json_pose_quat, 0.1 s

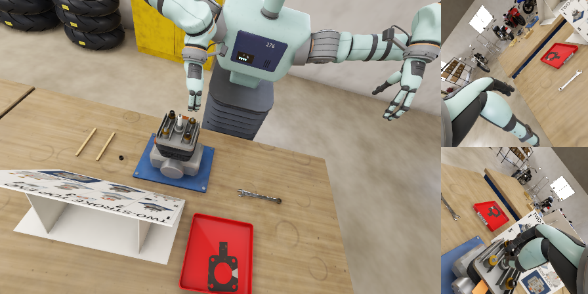R 452 -171 272, 3 -1 -100, 99 16 3, 5, tips 13 29 105, 21 47 105, 5 46 105. L 391 329 397, 0 0 -100, -100 0 0, 81, tips 13 10 103, 18 -89 104, 3 -90 105. Base. Camera 871 -115 665, -60 8 -79, -14 97 20
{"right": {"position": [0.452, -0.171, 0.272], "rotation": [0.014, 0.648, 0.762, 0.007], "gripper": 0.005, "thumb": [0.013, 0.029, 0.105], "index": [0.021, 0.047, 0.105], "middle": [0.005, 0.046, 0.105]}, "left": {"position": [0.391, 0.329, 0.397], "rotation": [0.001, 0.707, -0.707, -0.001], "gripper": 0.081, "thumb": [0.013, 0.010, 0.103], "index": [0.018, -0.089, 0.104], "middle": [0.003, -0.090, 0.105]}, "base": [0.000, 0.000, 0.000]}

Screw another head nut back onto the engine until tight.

{"right": {"position": [0.454, -0.168, 0.252], "rotation": [0.013, 0.631, 0.775, 0.016], "gripper": 0.000, "thumb": [0.014, 0.040, 0.101], "index": [0.019, 0.041, 0.103], "middle": [0.005, 0.041, 0.103]}, "left": {"rotation": [0.000, 0.707, -0.707, -0.001]}}
